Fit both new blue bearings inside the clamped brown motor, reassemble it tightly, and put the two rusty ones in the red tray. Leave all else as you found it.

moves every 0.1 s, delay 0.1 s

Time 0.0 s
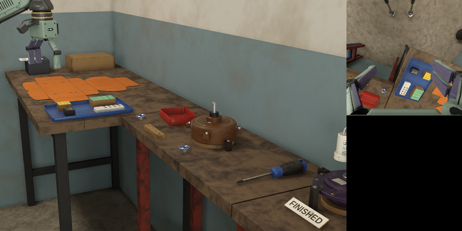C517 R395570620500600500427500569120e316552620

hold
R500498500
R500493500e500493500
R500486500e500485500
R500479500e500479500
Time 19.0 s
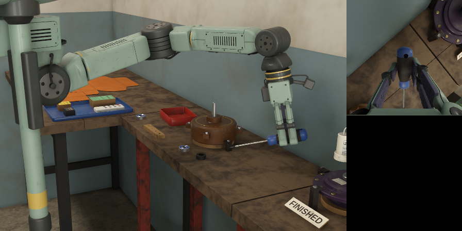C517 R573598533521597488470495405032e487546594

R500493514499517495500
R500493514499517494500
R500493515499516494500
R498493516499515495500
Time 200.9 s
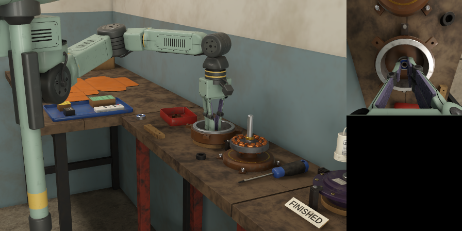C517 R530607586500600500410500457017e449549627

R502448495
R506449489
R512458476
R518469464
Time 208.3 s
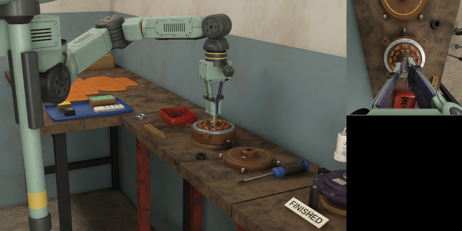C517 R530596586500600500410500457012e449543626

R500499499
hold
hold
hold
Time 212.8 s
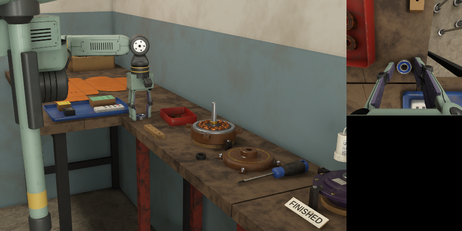C517 R469617646500600500410500457044e380557630

R500500500500500500463
R500500500
hold
hold
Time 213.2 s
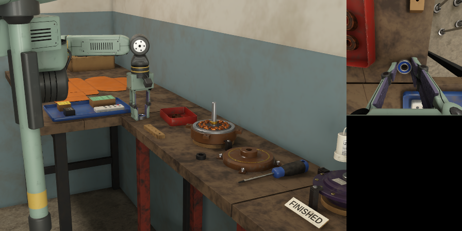C517 R469617646500600500410500457033e381557630

hold
hold
R500486500
R500471500
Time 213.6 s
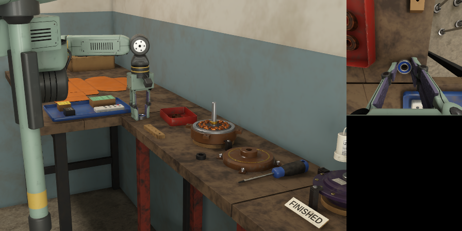C517 R470617646500600500410500457032e381557630

R500459500
R501453499
R505450495
R511450490
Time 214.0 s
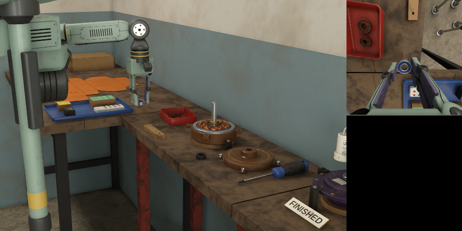C517 R470601646500600500410500457032e381549629

R518455482
R525462475
R531474469
R536484465
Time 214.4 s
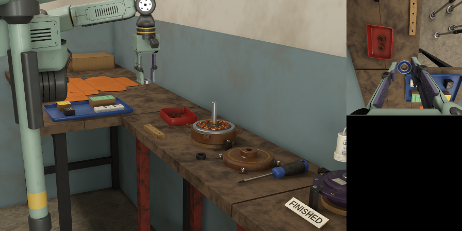C517 R477581639500600500410500457032e389538628

R538492463
R538497462
R539500461
R539500462
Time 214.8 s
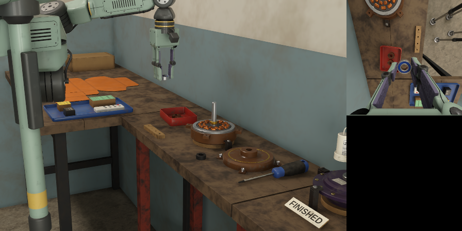C517 R493577623500600500410500457032e405532629

R539500461
R539500462
R537500463
R535500465e544508495
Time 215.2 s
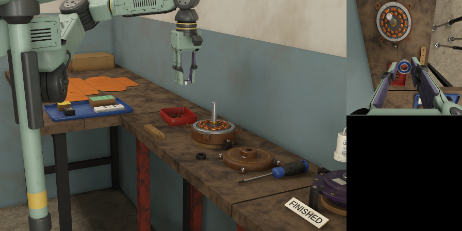C517 R510577606499600500410500457032e424529627

R532500468e541512495
R526501475
R519500481
R513499487
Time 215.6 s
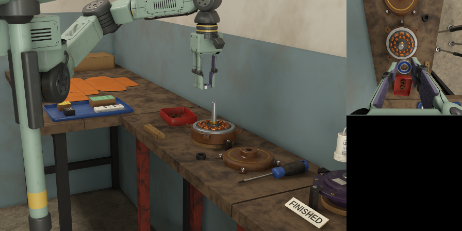C517 R524577593499600500410499457032e441531624

R507500494
R502500498
hold
hold
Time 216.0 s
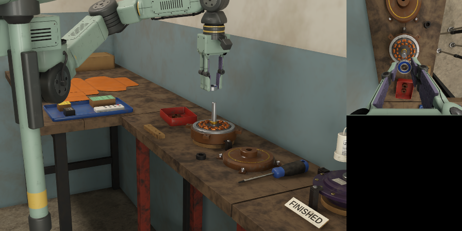C517 R528577589500600500410500457032e446531623

R504505494
R506511489
R505515491
R501515497
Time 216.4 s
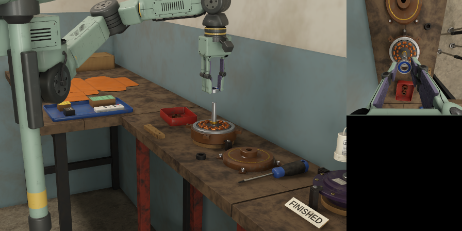C517 R529579587500600500410500457032e447532622

R500513500
R500510500
R500508500
R500506500
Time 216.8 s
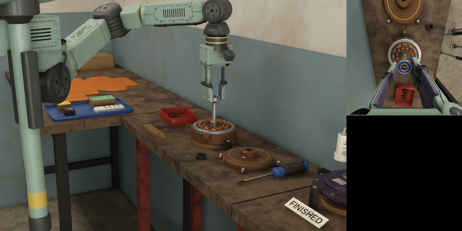C517 R530585586500600500410500457032e448534623

R500505500
R500504500
hold
hold
R500504500500500500510
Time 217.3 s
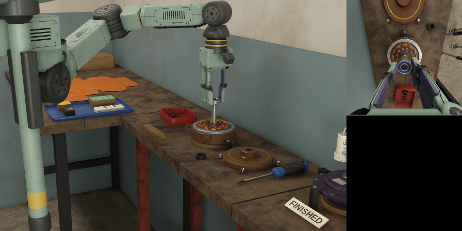C517 R530586586500600500410500457032e448535623

hold
hold
hold
R500498500
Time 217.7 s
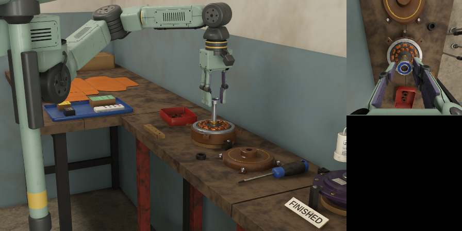C517 R530588586500600500410500457042e448535623

R500495500
R499491500
R499489500
R500490500
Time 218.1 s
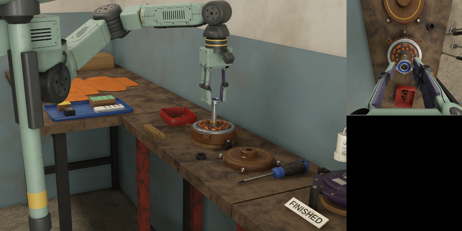C517 R530585586500600500410500457042e448535623

R500494500
hold
R500500500
R500500500500500500476
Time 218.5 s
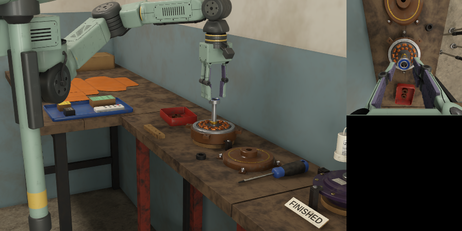C517 R529583586500600500410500457042e448533623

hold
hold
hold
hold
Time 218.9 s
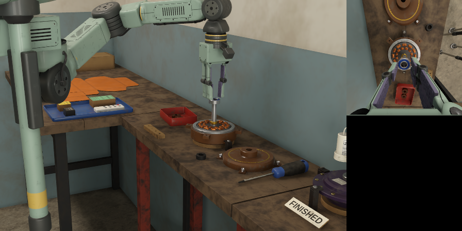C517 R529583586500600500410500457027e448533623

hold
R500501500
R500506500
R500512500
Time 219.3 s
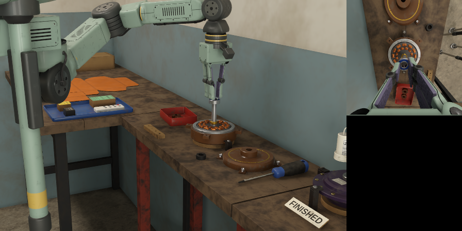C517 R529583586500600500410500457018e448533623

R500515500
R500519500
R500523500
R500524501
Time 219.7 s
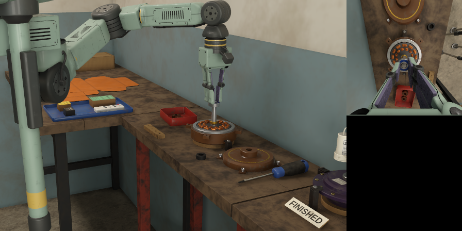C517 R529587586501600501410501457018e448535623

R500523501
R500524500
R500524500
R500523500
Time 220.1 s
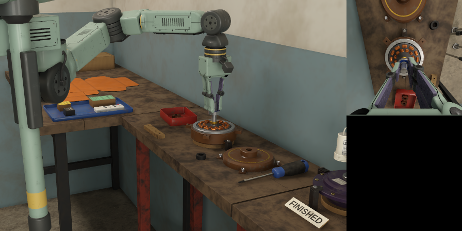C517 R529593586501600501410501457018e448538624

R500521500
R500520500
R500518500
R500516500
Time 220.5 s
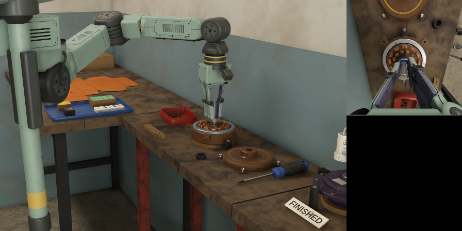C517 R529598586501600501410501457018e448540625

R500516500
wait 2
R500502500
R500487501
R501467500
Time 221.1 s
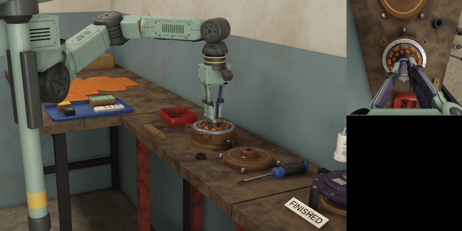C517 R529598586500600501410501457018e448540625

R501453497500500500540
R506458486500500500540
R513469474500500500540
R519487462500500500537
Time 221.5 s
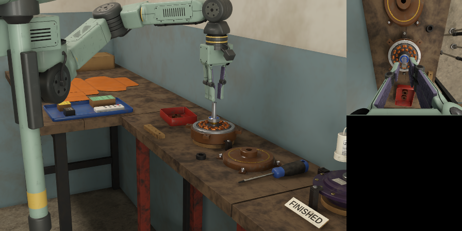C517 R531582583500600500410500457025e449533622

R523501453
R524508451
R525508450
R524510453
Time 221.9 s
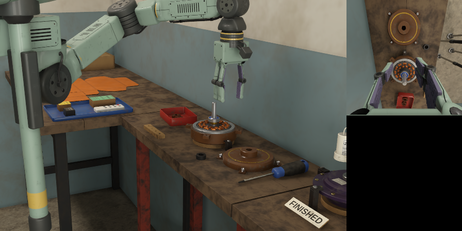C517 R540580565500600500410500457059e464531612

R521514456
R515522467
R510529479
R505528492
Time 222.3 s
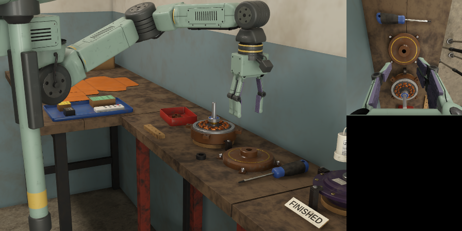C517 R549586546500600501410500457062e477533601

R502522498
R500512500
hold
hold
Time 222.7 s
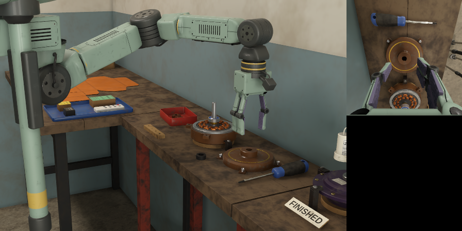C517 R550596544500600500410500457062e480537600

R500511500
R500523500
R500529501
R500529501
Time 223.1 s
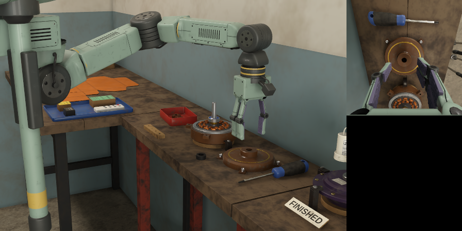C517 R550600544500600500410500457062e480540601

R500523500
R500517500
R499508500
R500503500
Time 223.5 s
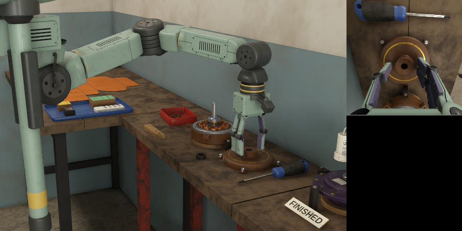C517 R550610544500600500410500457062e481544602

R500500500
R500500500500500500460
R500500500500500500460
R500500500500500500460
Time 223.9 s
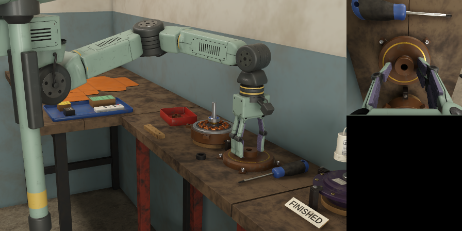C517 R550611544500600500410500457061e481545602

R500500500500500500460
R500500500500500500460
R500500500500500500490
R500500500500500500490
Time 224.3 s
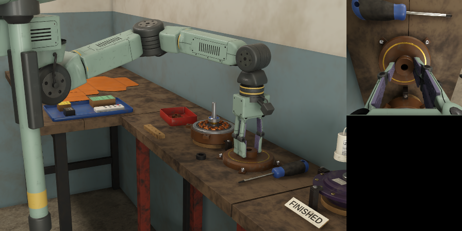C517 R550611544500600500410500457044e481545602

R500500500500500500490
hold
R500499500
R500497500
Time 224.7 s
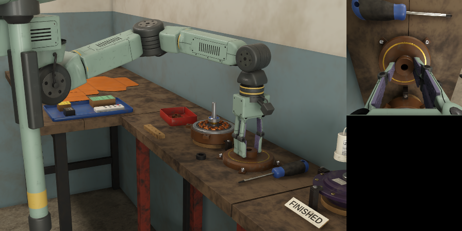C517 R550611544500600500410500457044e481545602

hold
hold
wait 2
R501498500
R501493500
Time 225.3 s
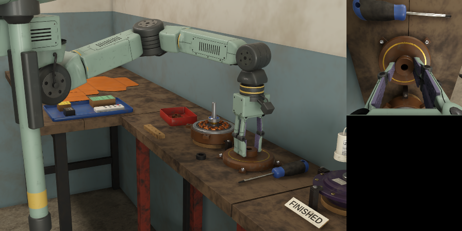C517 R550611544500600500410500457044e481544602

R500487500
R500479500
R500471501
R499463502
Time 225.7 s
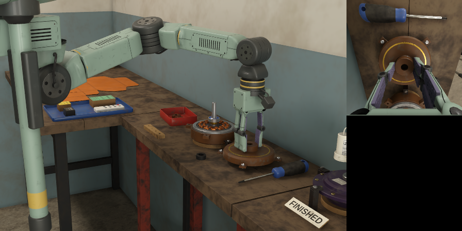C517 R551606545500600500410501457044e480542602

R497457505
R494455512
R490456521
R484465531
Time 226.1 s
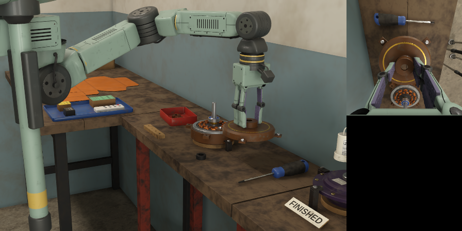C517 R549588547501600500410501457044e477534601

R481474538
R479481544500500501500
R478485545
R478487544
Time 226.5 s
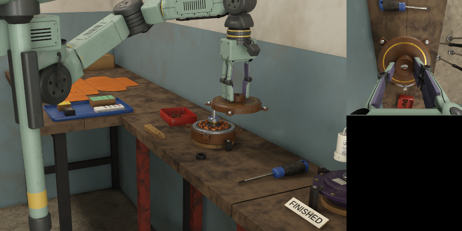C517 R541576563501600500410500457044e465529610

R478489545
R480500539
R484512532
R491524518
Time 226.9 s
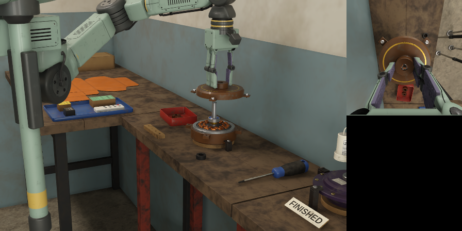C517 R532573581500600500410500457044e451529619

R497530506
R501527500
R500522499
R500517500
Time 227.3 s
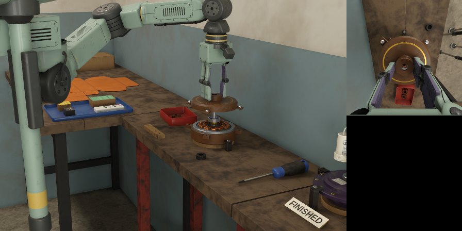C517 R530584586500600500410500457044e448535623

R500514500
R500508500
hold
hold
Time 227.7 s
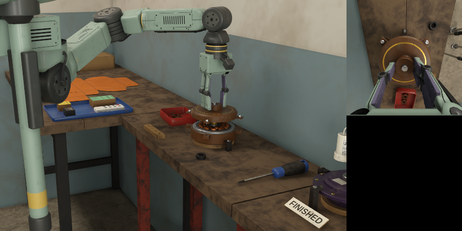C517 R530591586500600500410500457044e448537624

hold
hold
R500504500
R500508500
R500510499
